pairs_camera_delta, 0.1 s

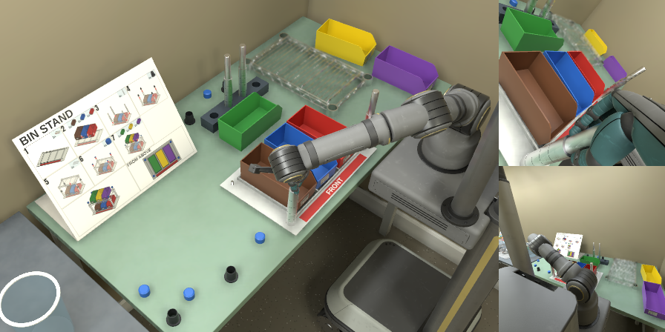R 109 43 1299, -1 66 75, 43 -68 60, 10, tips 0 21 103, 17 42 104, 3 45 105. Base. Camera 1146, 1 -67 -74

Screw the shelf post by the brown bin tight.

position x=-1 y=-4 z=-5 rotation rx=+0.1 ry=-4.0 rz=-3.8 grip=+3 thumb thumb_x=+0 thumb_y=-2 thumb_z=+0 index index_x=+0 index_y=+2 index_z=+0 middle middle_x=+0 middle_y=+3 middle_z=+0 | base forward=+0 left=+0 turn_left=+0.0
